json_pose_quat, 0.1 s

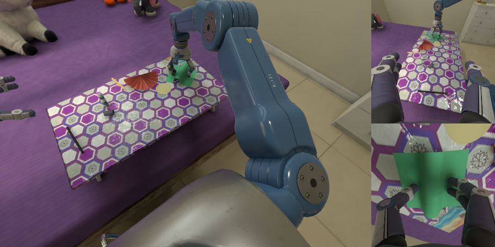R 662 -404 196, 1 0 -100, 78 63 1, 58, tips 0 -39 145, 12 36 146, -12 36 146. L 608 142 417, 14 -91 -38, -99 -16 1, 126, tips 0 75 145, 12 -74 147, -12 -74 147. Camera 130 -41 733, 43 -32 -84, -58 -81 1
{"right": {"position": [0.662, -0.404, 0.196], "rotation": [0.002, 0.431, 0.902, 0.002], "gripper": 0.058, "thumb": [0.000, -0.039, 0.145], "index": [0.012, 0.036, 0.146], "middle": [-0.012, 0.036, 0.146]}, "left": {"position": [0.608, 0.142, 0.417], "rotation": [0.365, 0.634, -0.536, 0.421], "gripper": 0.126, "thumb": [0.000, 0.075, 0.145], "index": [0.012, -0.074, 0.147], "middle": [-0.012, -0.074, 0.147]}}

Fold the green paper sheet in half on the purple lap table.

{"right": {"position": [0.662, -0.404, 0.198], "rotation": [0.000, 0.431, 0.902, 0.001], "gripper": 0.050, "thumb": [0.000, -0.033, 0.144], "index": [0.012, 0.031, 0.146], "middle": [-0.012, 0.031, 0.146]}, "left": {"position": [0.608, 0.141, 0.417], "rotation": [0.366, 0.634, -0.536, 0.421]}}
